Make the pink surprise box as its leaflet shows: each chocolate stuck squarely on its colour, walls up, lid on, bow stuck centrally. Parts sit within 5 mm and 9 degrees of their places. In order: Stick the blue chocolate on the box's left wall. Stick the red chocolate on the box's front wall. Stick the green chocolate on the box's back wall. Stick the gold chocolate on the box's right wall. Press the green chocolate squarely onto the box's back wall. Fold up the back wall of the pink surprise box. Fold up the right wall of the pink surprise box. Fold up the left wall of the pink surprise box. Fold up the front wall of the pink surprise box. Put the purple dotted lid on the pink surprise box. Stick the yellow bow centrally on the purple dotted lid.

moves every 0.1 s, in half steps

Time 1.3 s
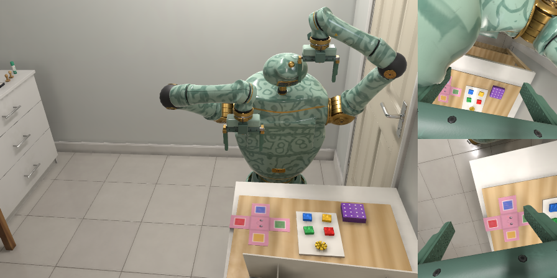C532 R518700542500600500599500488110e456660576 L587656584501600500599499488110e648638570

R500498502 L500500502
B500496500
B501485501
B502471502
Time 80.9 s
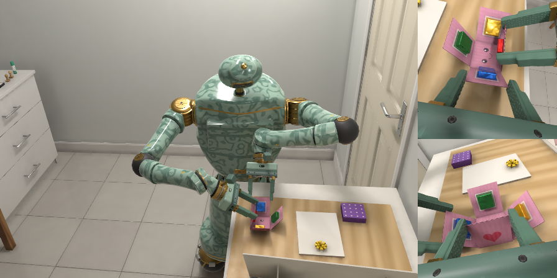C532 R526739505585551486483500401065e424722558 L530741523488571430402501518065e604683541

hold
L500500502500498500519
hold
hold
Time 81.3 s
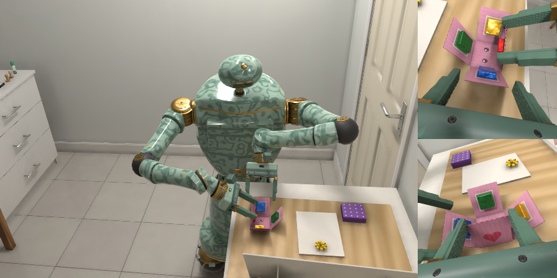C532 R526739505584552485483500401065e424722558 L530741523488571430402501517084e604683541

hold
L504490500504498498505
L510472501514496497500e515468513
L519456493529496494510e532460523
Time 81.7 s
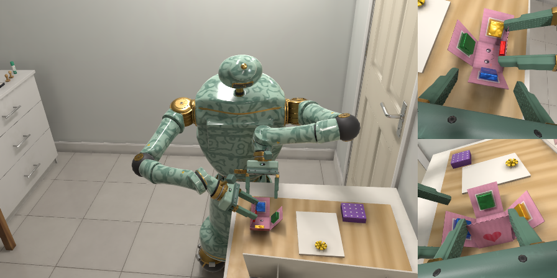C532 R526739505584552486483500401065e424722558 L532738523491576435401501516099e605681542

L527448484545494492500e542474523
L533454468555496490508
L532470452559498493500
L521486441559498493504
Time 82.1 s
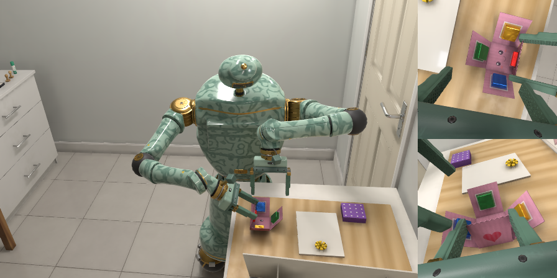C532 R526739505584552485483500401065e423722558 L538730515497595469401501514110e612677546

L503502438557498490500
L490510445547500492500
L485514461531500494500
L488508479516500497500
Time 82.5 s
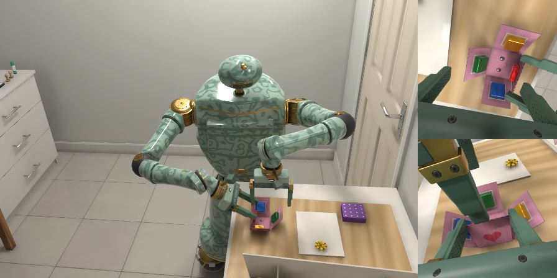C532 R525739505584552486483500401065e424722558 L536732505501600499401501514110e601678541

hold
hold
hold
hold
hold
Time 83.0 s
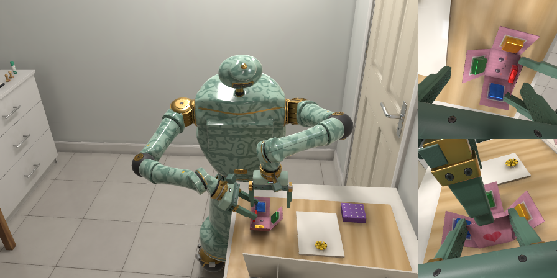C532 R526739505584552485483500401065e424722558 L536732505501600500401501514110e599678540

L502498504
hold
L500496502
hold
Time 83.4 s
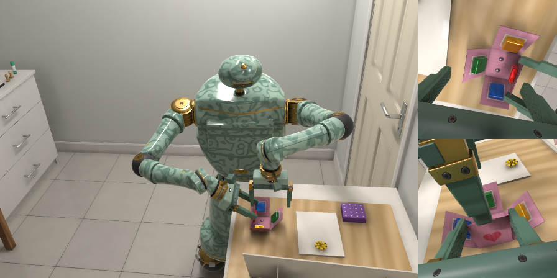C532 R526739505584552485483500401065e424722558 L536732505501600500401501514110e599678540

hold
L500518500
L500536498500502500500
L500544498
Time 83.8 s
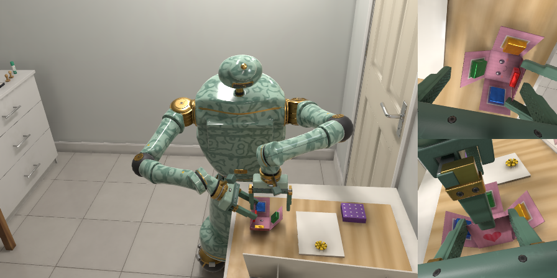C532 R526739505584552485483500401065e424722558 L536735505501600500401501514110e599680540

L500538500
L500528502
L500516502500500500497
L490506503
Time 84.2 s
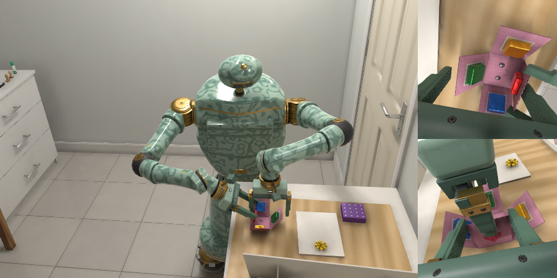C532 R526739505584552486483500401065e424722558 L535741504501600500401501515109e599684539

L477498506500500500485
L469494506
L471492506498500500480
L480492504
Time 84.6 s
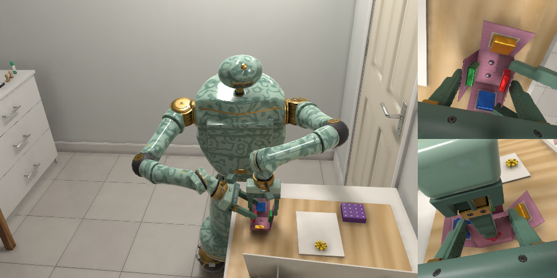C532 R526739505584552485483500401065e424722558 L530741505501600500401501515074e595684538

L488492503
hold
L498496502
L500498502500500500481
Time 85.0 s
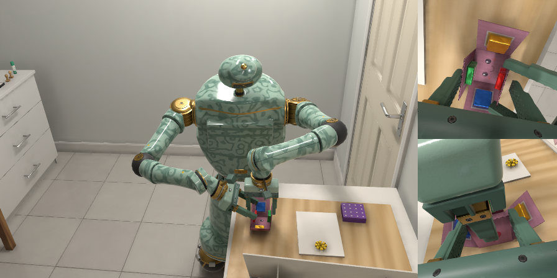C532 R526739505584552485483500401065e424722558 L529740505501600500401501515074e594683538

hold
R500500502500500500535
hold
hold
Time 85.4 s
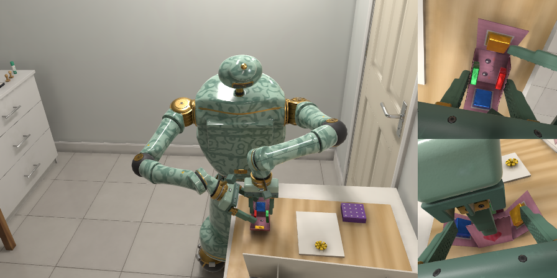C532 R525739505584552486483500401100e423722558 L529740506501600500401501515055e594683538

hold
R498498502500500500504
R488502503498500498500
R474506504498498496506
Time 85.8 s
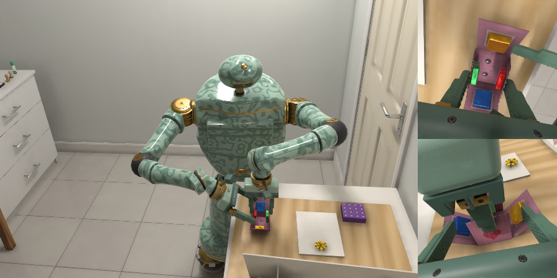C532 R524740505585551485483500401110e423722559 L529740506501600500401501515055e594683538

R457514505498496494500 L494498502
R449522506499494492500 L490498503
R459526507 L490498503
R476524504500498496500
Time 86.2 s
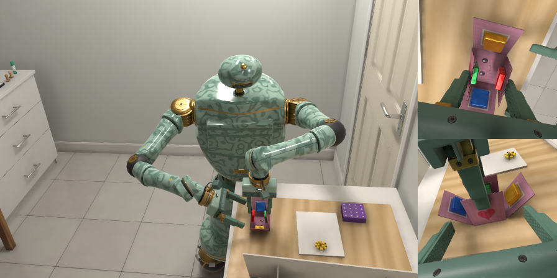C532 R515744506587547488486500401110e417727564 L527740506501600500401501515055e592683538

R492514503
hold
hold
hold
R502506500 L508498501
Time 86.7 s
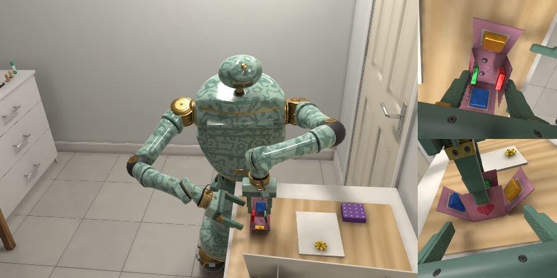C532 R514746506588547488486500401110e416728565 L527740506501600500401501515055e592683538

R502514500 L512498499
R502520500
R502522500 L504500500
R502520502
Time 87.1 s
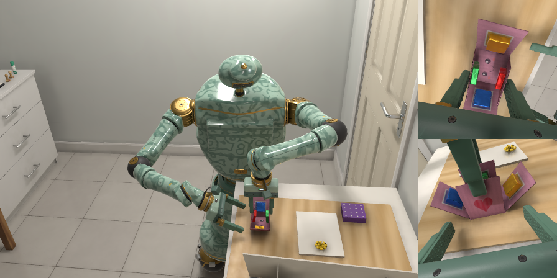C532 R515750506588547488486500401110e417730565 L529740505501600500401501515055e594683538

R504518502
R508510501
R512504499
R516500497
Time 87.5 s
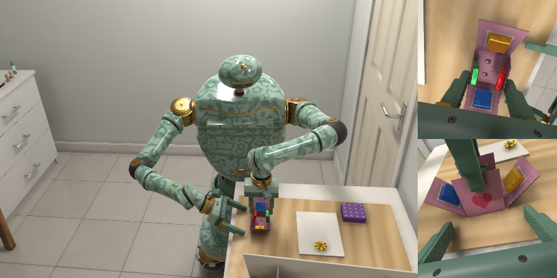C532 R516752506588547488486500401110e418731565 L529740505501600500401501515055e594683538

R520498498
R522496498
R522494498500500500491
R516494499
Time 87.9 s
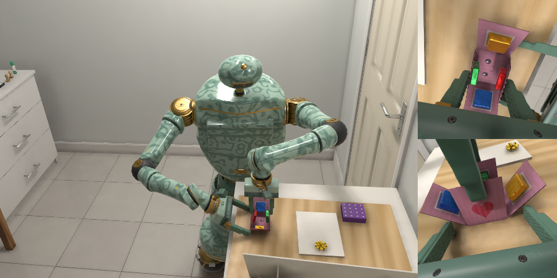C532 R521752505588547488487500401106e421731563 L529740505501600500401501515055e594683538

R510496501
hold
hold
R500498502498500500490
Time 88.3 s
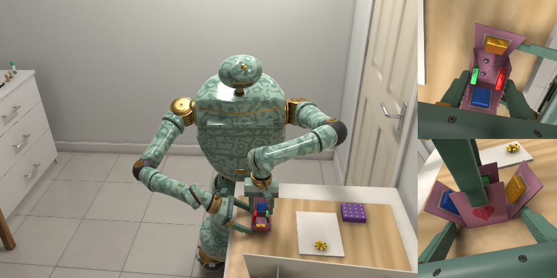C532 R522752505588547488486500401101e422731562 L529740505501600500401501515055e594683538

hold
hold
hold
hold
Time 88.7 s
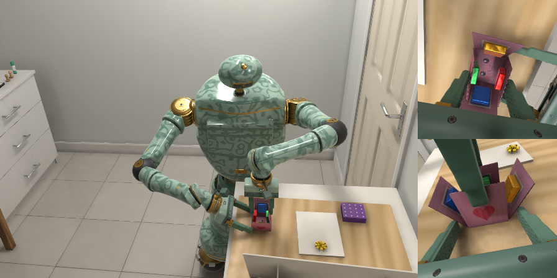C532 R522751505588547488486500401091e422731563 L529740505501600500401501515055e594683538

R500498500500500500490 L502498500
hold
hold
R500498502500500502490 L502498502
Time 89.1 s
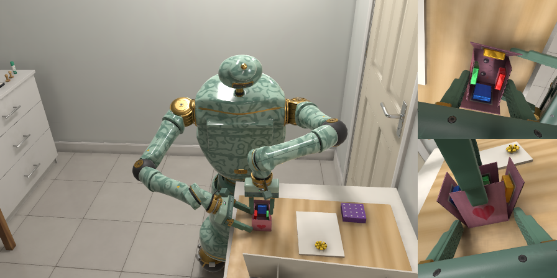C532 R522751505588547488486500401081e422731562 L529740505501600500401501515055e594683538

hold
hold
hold
R502500500500500498492
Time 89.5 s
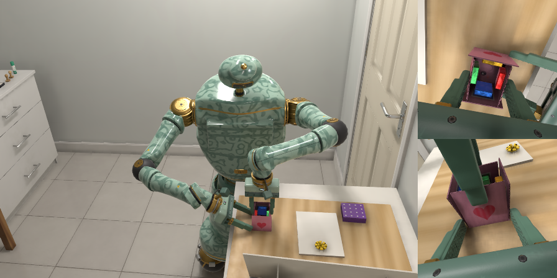C532 R522751505587547488486500401069e422731562 L529740505501600500401501515055e594683538

hold
R500500502
hold
hold
L500500502500500500516
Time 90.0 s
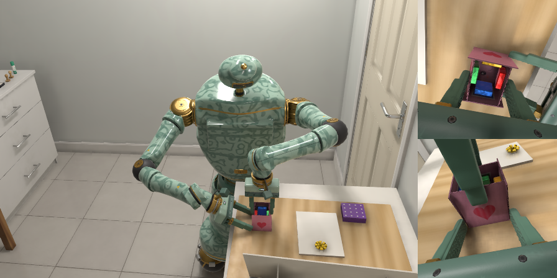C532 R522751505588546488486500401068e422731563 L529740505501600500401501515055e594683538

hold
hold
L500498500
L500498500500500500511
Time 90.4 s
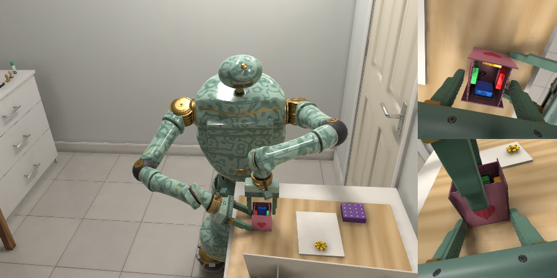C532 R522751505588546488486500401068e422731563 L529740505501600500401501515082e594683538

hold
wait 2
L500490502
L500474502
L500454502
